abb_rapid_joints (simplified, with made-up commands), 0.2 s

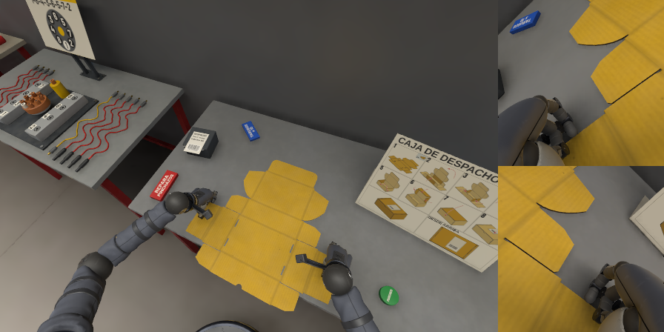R joints 44 40 -53 100 34 -76 48, 569 -200 799, -10 0 -100, 100 0 -10, 26, tips 17 19 106, 16 75 108, 6 44 74, -10 40 66, -21 39 60. L joints 31 42 -32 99 36 -76 30, 570 283 800, -10 0 -100, -100 1 10, 26, tips 16 -19 106, 16 -75 108, 6 -43 74, -10 -40 66, -21 -39 60. Torso joints 654. Base. Camera 315 -111 1702, 46 31 -83, 45 -89 -8
T_ROB_R: MoveAbsJ [43.6,40.2,-53.3,100.4,34.2,-76.4,47.8], v10, fine, tool0;
T_ROB_R: g_MoveTo 25.8;
T_ROB_R: Set_thumb [16.5,18.9,106.1];
T_ROB_R: Set_index [16.1,75.5,107.9];
T_ROB_R: Set_middle [6.0,44.0,74.1];
T_ROB_R: Set_ring [-9.6,40.5,66.2];
T_ROB_R: Set_little [-20.9,39.4,59.5];
T_ROB_L: MoveAbsJ [30.7,41.9,-31.7,98.7,35.6,-75.8,29.9], v10, fine, tool0;
T_ROB_L: g_MoveTo 25.9;
T_ROB_L: Set_thumb [16.0,-18.6,106.4];
T_ROB_L: Set_index [16.3,-75.4,107.7];
T_ROB_L: Set_middle [6.0,-43.5,74.2];
T_ROB_L: Set_ring [-9.7,-40.2,66.2];
T_ROB_L: Set_little [-20.9,-39.2,59.8];
Set_torso [653.9];
Set_base [0.0,0.0,0.0];

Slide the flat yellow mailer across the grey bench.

T_ROB_R: MoveAbsJ [40.8,42.8,-52.9,106.7,33.4,-78.3,50.6], v200, fine, tool0;
T_ROB_R: g_MoveTo 26.1;
T_ROB_R: Set_thumb [16.6,18.8,106.1];
T_ROB_R: Set_index [15.5,75.2,108.2];
T_ROB_R: Set_middle [6.0,44.1,74.2];
T_ROB_R: Set_ring [-9.7,40.5,66.5];
T_ROB_R: Set_little [-20.7,38.8,59.2];
T_ROB_L: MoveAbsJ [26.4,44.9,-30.3,105.0,35.8,-76.6,32.5], v150, fine, tool0;
T_ROB_L: Set_thumb [16.0,-18.5,106.3];
T_ROB_L: Set_index [16.3,-75.4,107.6];
T_ROB_L: Set_middle [6.1,-43.5,74.3];
T_ROB_L: Set_little [-20.7,-38.8,59.2];
